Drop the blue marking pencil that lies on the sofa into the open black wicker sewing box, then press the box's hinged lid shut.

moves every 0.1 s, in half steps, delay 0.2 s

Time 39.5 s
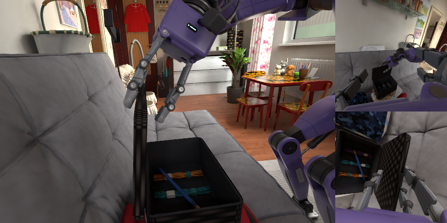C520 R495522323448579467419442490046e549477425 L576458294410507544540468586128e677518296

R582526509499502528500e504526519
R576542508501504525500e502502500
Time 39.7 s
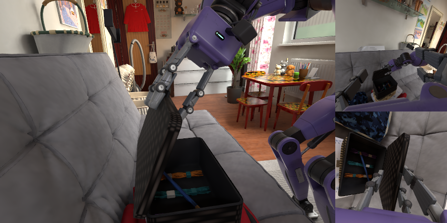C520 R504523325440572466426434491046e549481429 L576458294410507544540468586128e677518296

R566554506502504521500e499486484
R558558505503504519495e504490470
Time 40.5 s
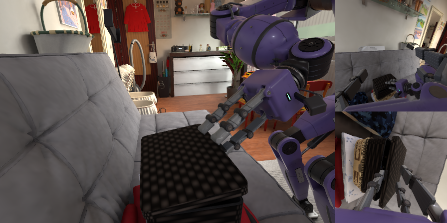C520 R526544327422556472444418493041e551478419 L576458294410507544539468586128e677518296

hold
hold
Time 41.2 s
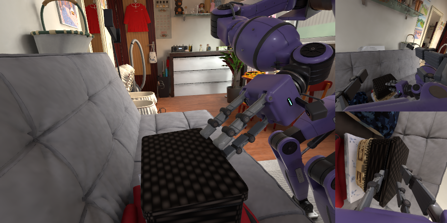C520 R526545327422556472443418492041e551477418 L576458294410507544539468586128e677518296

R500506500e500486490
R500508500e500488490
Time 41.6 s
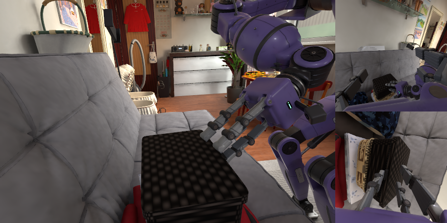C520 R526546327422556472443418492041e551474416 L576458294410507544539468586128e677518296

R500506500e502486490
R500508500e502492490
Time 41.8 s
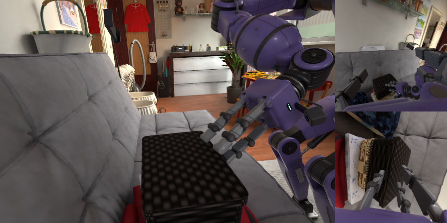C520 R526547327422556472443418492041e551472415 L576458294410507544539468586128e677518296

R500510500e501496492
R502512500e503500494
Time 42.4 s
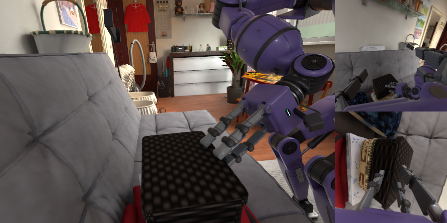C520 R526550327422557472443418492041e552471412 L576458294410507544539468586128e677518296

R500514500e503502494
R500500500e500500502
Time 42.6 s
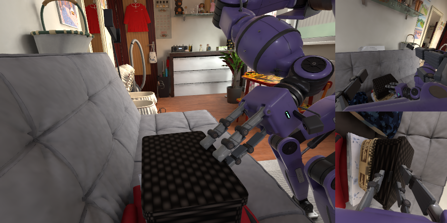C520 R526551327422556472443418493041e552471411 L576458294410507544539468586128e677518296

hold
hold
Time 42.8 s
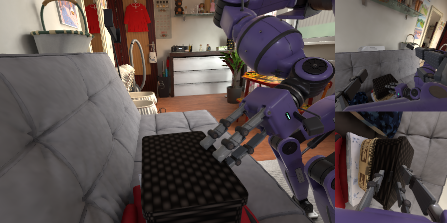C520 R526551327421556473444417493042e552471411 L576458294410507544539468586128e677518296

hold
hold
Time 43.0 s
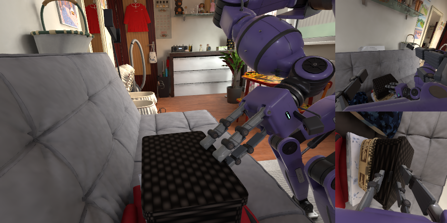C520 R526551327422556473443418492041e552471412 L576458294410507544539468586128e677518296

hold
R515490505500500500504e497480495
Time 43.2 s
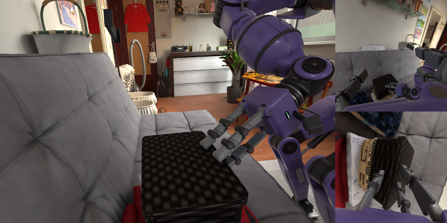C520 R526551327422556473443418492041e552471412 L576458294410507544539468586128e677518296

R530476512500500500531e496460489
R546454517e493452493
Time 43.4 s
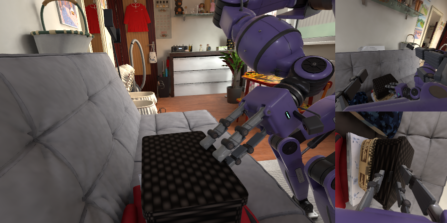C520 R528550327422556472443418492041e552469411 L576458294410507544539468586128e677518296

R553438520500500500540e492454499
R554428518500500500540e491452504
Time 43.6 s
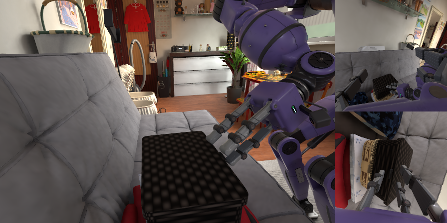C520 R531547329422556472443418492043e552467411 L576458293410507544540468586128e677518296

R544424516500502500540e493452503
R532438512500502500540
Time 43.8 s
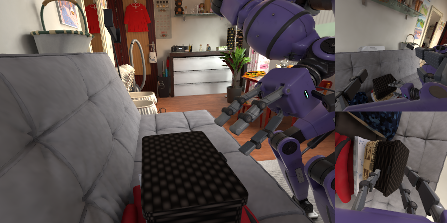C520 R539538331422556472443418492085e550459411 L576458294410507544540468586128e677518296

R521460508500502500525
R509480504
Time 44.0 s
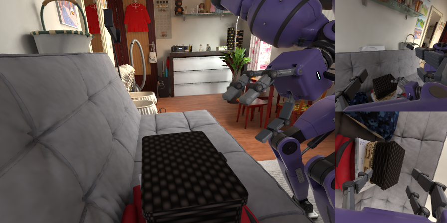C520 R542532333422556472443418493109e550456411 L576458294410507544540468586128e677518296

hold
hold
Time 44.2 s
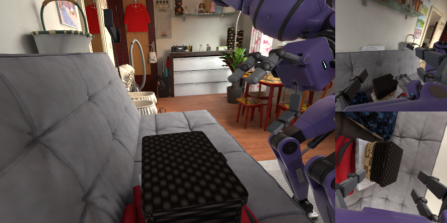C520 R544529333422556472443418493128e549453411 L576458294410507544540468586128e677518296

R500498498
hold
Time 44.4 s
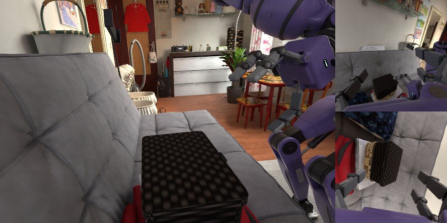C520 R544528333422556472443418493128e549453411 L576458294410507544539468586128e677518296

hold
hold
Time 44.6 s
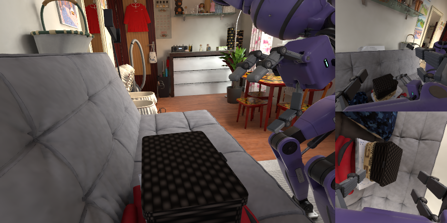C520 R544528333422556472443418493128e550453411 L576458294410507544539468586128e677518296

hold
hold
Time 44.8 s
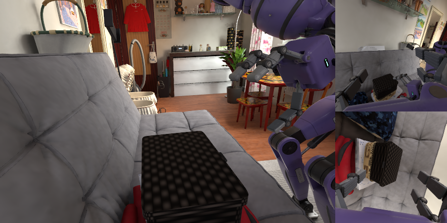C520 R544528333422556472443418493128e550453411 L576458294410507544539468586128e677518296

hold
hold
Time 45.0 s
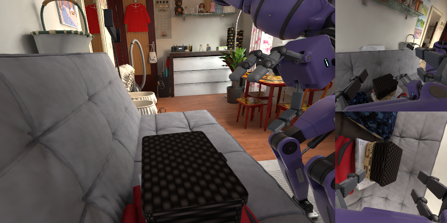C520 R544528333422556472443418493128e550453411 L576458294410507544539468586128e677518296

hold
hold
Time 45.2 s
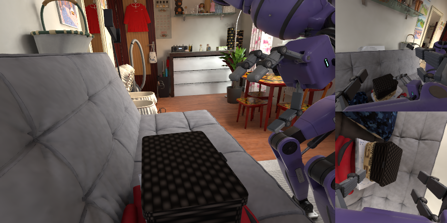C520 R544528333422556472443418493128e550453411 L576458294410507544539468586128e677518296

hold
hold
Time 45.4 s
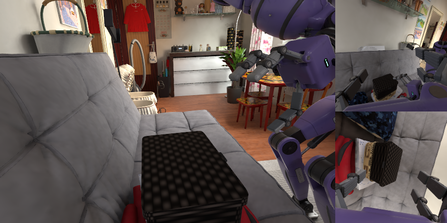C520 R544528333422556472443418493128e550453411 L576458294410507544539468586128e677518296

done
